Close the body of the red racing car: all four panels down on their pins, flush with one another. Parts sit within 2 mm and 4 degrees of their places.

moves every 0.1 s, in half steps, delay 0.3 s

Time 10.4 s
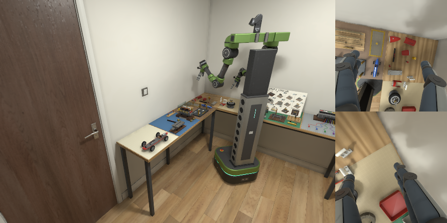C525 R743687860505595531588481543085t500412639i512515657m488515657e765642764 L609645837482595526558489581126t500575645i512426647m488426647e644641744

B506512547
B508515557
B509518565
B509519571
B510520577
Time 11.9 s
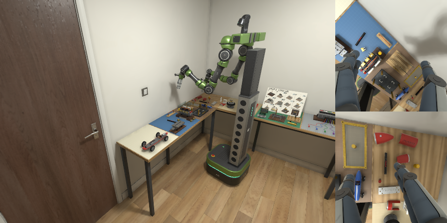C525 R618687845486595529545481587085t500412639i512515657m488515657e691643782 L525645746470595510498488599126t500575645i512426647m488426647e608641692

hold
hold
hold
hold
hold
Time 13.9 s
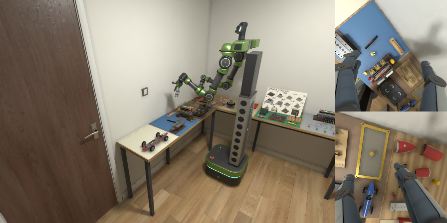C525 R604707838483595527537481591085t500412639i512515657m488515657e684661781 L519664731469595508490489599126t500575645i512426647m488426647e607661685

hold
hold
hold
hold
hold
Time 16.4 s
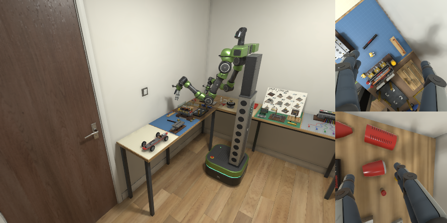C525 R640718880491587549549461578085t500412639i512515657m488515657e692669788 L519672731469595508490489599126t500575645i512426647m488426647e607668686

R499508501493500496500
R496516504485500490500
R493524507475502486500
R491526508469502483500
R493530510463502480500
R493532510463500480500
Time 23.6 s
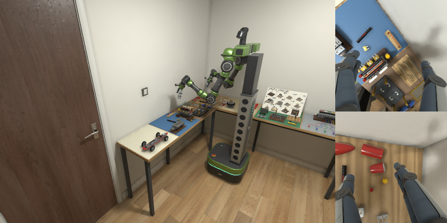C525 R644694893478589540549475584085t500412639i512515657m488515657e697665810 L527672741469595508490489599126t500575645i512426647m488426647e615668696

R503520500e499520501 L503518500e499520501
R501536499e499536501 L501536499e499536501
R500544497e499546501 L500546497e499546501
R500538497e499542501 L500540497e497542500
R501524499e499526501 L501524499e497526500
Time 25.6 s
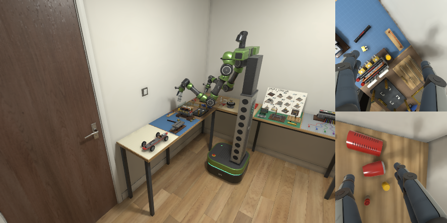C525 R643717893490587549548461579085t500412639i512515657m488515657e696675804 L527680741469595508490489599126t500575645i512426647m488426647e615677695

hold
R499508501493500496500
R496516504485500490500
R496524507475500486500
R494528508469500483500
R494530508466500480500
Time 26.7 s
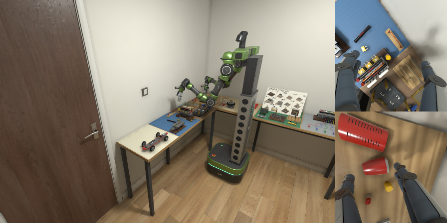C525 R641726895504596527543474587085t500412639i512515657m488515657e688666818 L527680741469595508490489599126t500575645i512426647m488426647e615677695

R501536499
R501526499
R501514499
hold
hold
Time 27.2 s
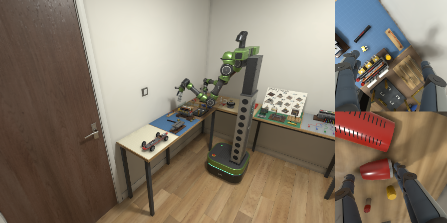C525 R641736895509598519542480589085t500412639i512515657m488515657e684659826 L527680741469595508490489599126t500575645i512426647m488426647e615677695

hold
Rt500511506
Rt500512505
Rt500511504
Rt500508502
Rt500509501
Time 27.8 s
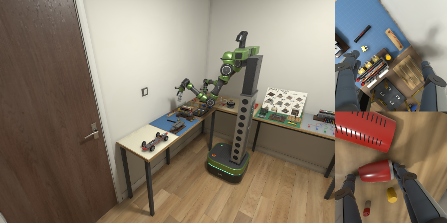C525 R641737895508598519542479588081t500417641i512515657m488515657e684659826 L527680741469595508490489599126t500575645i512426647m488426647e615677695

Rt500511502
Rt500512502
Rt500515502
Rt500518502
Rt500521502
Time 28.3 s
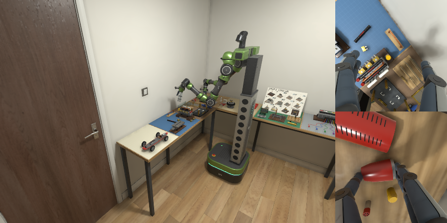C525 R641737895508598519542479588068t500430645i512516657m488516657e684659826 L527680741469595508490489599126t500575645i512426647m488426647e615677695

Rt500523502
Rt500525501
Rt500527501
hold
R501490499
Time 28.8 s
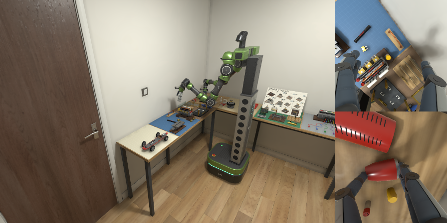C525 R641737895508598519542479588067t500440645i512524658m488524658e684659826 L527680741469595508490489599126t500575645i512426647m488426647e615677695

R501478499
R501460499
R501440499
R500418494504502507500
R499398490510508518500
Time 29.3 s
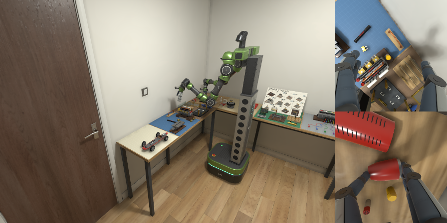C525 R641735896508598519542479588067t500445646i512529658m488529658e684659826 L527680741469595508490489599126t500575645i512426647m488426647e615677695

R488394473512512530500
R469402449514516537500
R448424424514516540500
R432446407511518543500
R420464396508520543500
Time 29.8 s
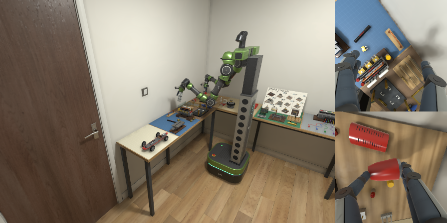C525 R639717894498597524548480585067t500446646i512529658m488529658e688665820 L527680741469595508490489599126t500575645i512426647m488426647e615677695

R419472392502522542500
R418476390500522540500
R419476392494522537500
R418476393490522532500
R416476394484522530500
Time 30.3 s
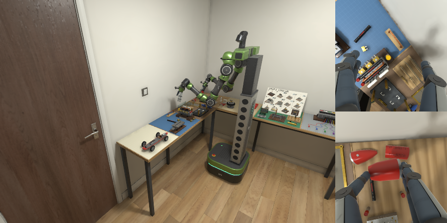C525 R623707874475591533564491576067t500446646i512529658m488529658e694675801 L527680741469595508490489599126t500575645i512426647m488426647e615677695

R415476393480522525500
R415476393477522520500
R415474393474522517500
R415476393473522512500
R416474394472522511500
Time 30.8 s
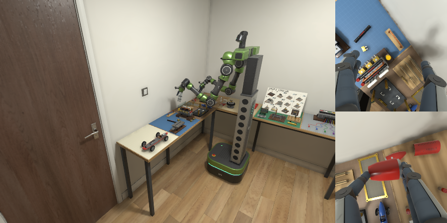C525 R605702852461587530576512564067t500446646i512529658m488529658e698679788 L527680741469595508490489599126t500575645i512426647m488426647e615676695

R416474394472522508500
R416474394472520505500
R415476393472520505500
R415474396474520505500
R418474396477520505500
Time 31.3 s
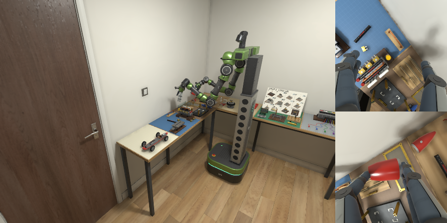C525 R586697830458589519584529546067t500446646i512529658m488529658e695680783 L527680741469595508490489599126t500575645i512426647m488426647e614676695

R425476403482518507500
R432478413484514507500
R444482429487512507500
R457486444491508506500
R474490462496506504500
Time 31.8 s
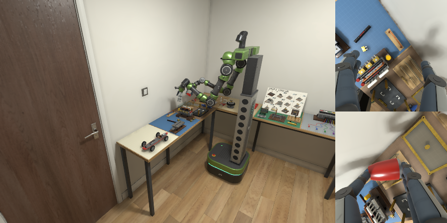C525 R568692808457590510588539528067t500446646i512530658m488530658e686678781 L527680741469595508490489599126t500575645i512426647m488426647e615677695

L503498500
hold
R501496499
hold
hold
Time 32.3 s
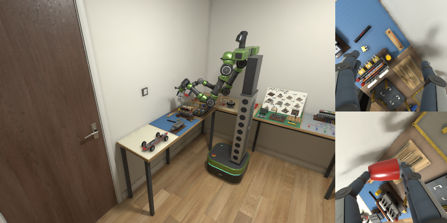C525 R560690798455589508588542522067t500446646i512530658m488530658e681676779 L527680741469595508490488599126t500575645i512426647m488426647e615677695

hold
hold
R504498501
R506498503
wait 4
B501505504
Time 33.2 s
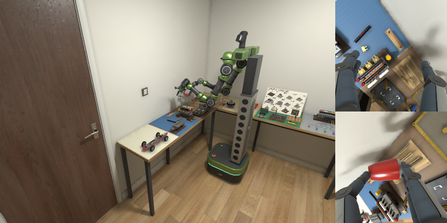C525 R560690799455589508588542522067t500446646i512530658m488530658e681676779 L527680741469595508490488599126t500575645i512426647m488426647e615677695

B502515510
B504527517
B505537524
B506546530
R496498493 B507553535
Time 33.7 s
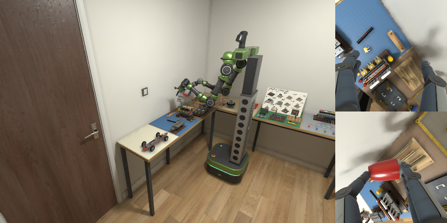C525 R557690795454589507587543523067t500446646i512530658m488530658e678676777 L525680737468595507488489599126t500575645i512426647m488426647e613677693

B508559538
B508562541
B508564542
B508563542
B507561541
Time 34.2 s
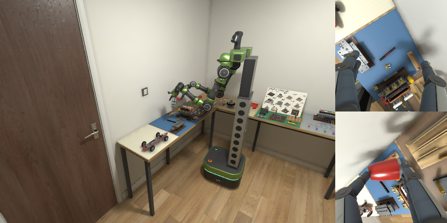C525 R529690758454589502584542534067t500446646i512530658m488530658e654676758 L504680696468595503476489596126t500575645i512426647m488426647e599677666

B507557538
B507551534
B506543528
B504533522
B503523515
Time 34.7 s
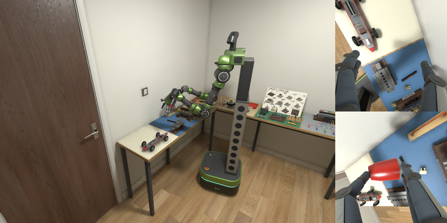C525 R503690709455589496578542546067t500446646i512530658m488530658e626676727 L487681644468595499462488592126t500575645i512426647m488426647e585677629

B502512508
B502506505
B506509508
B511520515
B517532523
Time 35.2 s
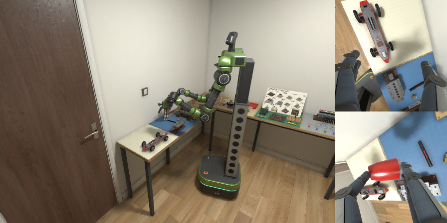C525 R494690688455589493575542550067t500446646i512530658m488530658e614676711 L482681622468595497457488589126t500575645i512426647m488426647e580677610

B522543530
B526551535
B528556539
B529559542
B530560544
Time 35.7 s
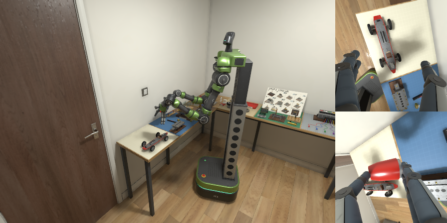C525 R478690661456589488571542557067t500446646i512530658m488530658e595676693 L471681594469595494449489585126t500575645i512426647m488426647e570676590

B530559543
B528557542
B526553538
B523546533
B520537527
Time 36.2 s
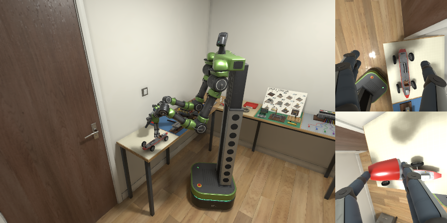C525 R457690614458589483562542566067t500446646i512530658m488530658e572676667 L461680547470595490437488577126t500575645i512426647m488426647e560677560

B515528521
B509517513
hold
hold
R504498507500500500500 B500500500
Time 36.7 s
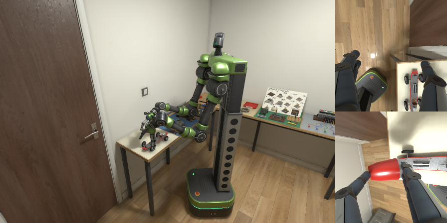C525 R447690577460589479555542572067t500446646i512530658m488530658e554676640 L457681511471595487430488570126t500575645i512426647m488426647e554677533

R501512501506500492500
R499528493513500482500
R497542491522500471500
R499548496527500462500
R500554500533502454500
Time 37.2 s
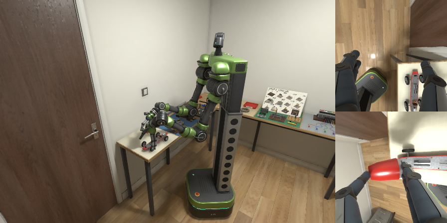C525 R447692577464591481556538573067t500446646i512530658m488530658e551675637 L457680511471595486429489570126t500575645i512426647m488426647e554676531

R501556501536502451500
R500554500534502452500
R501550499532500458500
R501542499526500466500
R503534500519500476500
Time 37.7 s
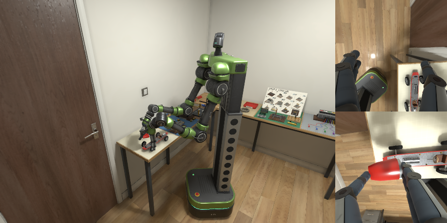C525 R447703576491600500563505577067t500446646i512530658m488530658e540669630 L457680510471595486429489570126t500575645i512426647m488426647e554677530

R504520501511500486500
R503510503504500493500
hold
hold
hold
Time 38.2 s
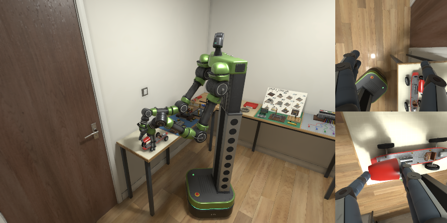C525 R447711576512598516561480576067t500446646i512530658m488530658e528659622 L457681510471595486429488570126t500575645i512426647m488426647e554677530

hold
R499508496
R497518491500498500500
R497530491
R499534496
R500532500
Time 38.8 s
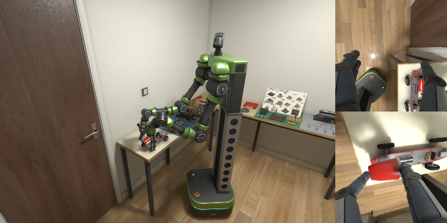C525 R447712576513598516561480576067t500446646i512530658m488530658e527659622 L457681510471595486429488570126t500575645i512426647m488426647e554677530

R501528501
R503528503
R501532501501500501500
R503532503
R501528501
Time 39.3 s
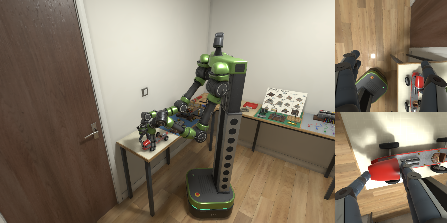C525 R446719575513598516561479577067t500446646i512530658m488530658e526657621 L457680510471595486429488570126t500575645i512426647m488426647e554677530

R501522501
R501518501
R501512501
R503510503
hold
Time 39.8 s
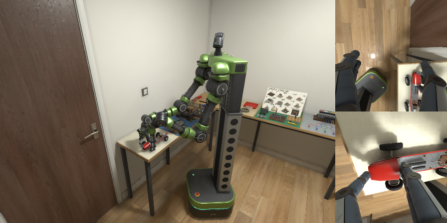C525 R446726575513598517561479577067t500446646i512530658m488530658e525657620 L457681510471595486429488570126t500575645i512426647m488426647e554677530

hold
R501502501
hold
Rt500500499
Rt500500498
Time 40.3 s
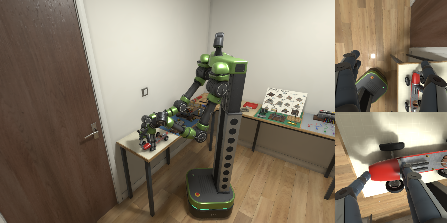C525 R446728575512598517561479577067t500446646i512530658m488530658e525656620 L457680510471595486429488570126t500575645i512426647m488426647e554677530

Rt500491501i500501500m500501500
Rt500498503i500502500m500502500
Rt500505505i500502500
Rt500495501
Rt500492499i500498500m500498500
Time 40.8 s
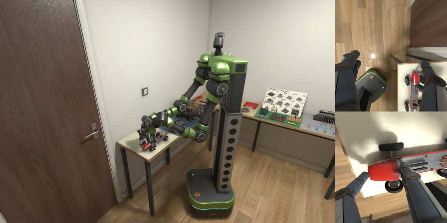C525 R446728575513598517561479576073t500440647i512530658m488530658e525656620 L457680510471595486429488570126t500575645i512426647m488426647e554677530

hold
hold
hold
hold
hold
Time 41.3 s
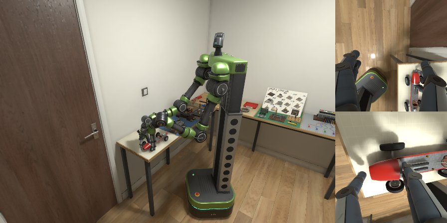C525 R446728575512598517561479577080t500435647i512532658m488531658e525656620 L457680510471595486429488570126t500575645i512426647m488426647e554677530

R501490501
R501480501
R501466501
R503456503
R503452503
R503454503t500498499
R503468503t500497499
